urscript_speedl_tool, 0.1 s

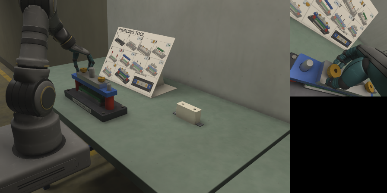R -263 352 1104, 0 100 -1, 94 0 34, 34, tips 13 16 105, 20 62 106, 5 62 105. Base. Camera 500, 1 40 92, 100 -2 0

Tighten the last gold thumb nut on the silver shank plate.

speedl(in_tool([0.003, -0.003, 0.001, 0.01, -0.02, -1.83]), a=5)
rq_move(149)
set_thumb([0.000, 0.000, 0.000])
set_index([0.000, 0.000, 0.000])
set_middle([0.000, 0.000, 0.000])
set_base([0.000, 0.000, 0.00])
